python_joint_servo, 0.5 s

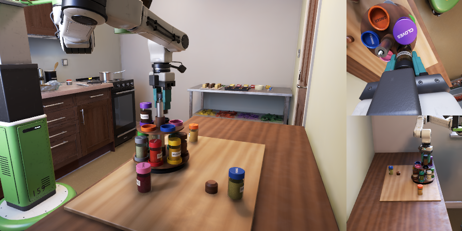R joints 46 99 -100 128 -89 76 16, 636 79 215, 0 0 -100, -90 43 0, 41. Torso joints 482. Base. Camera 1017 -684 386, -39 89 -24, 92 40 -1
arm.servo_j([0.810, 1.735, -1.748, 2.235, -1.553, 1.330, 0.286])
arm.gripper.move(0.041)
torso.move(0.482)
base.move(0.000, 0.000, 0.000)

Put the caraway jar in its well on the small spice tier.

arm.servo_j([0.806, 1.714, -1.781, 2.233, -1.590, 1.316, 0.292])
arm.gripper.move(0.031)
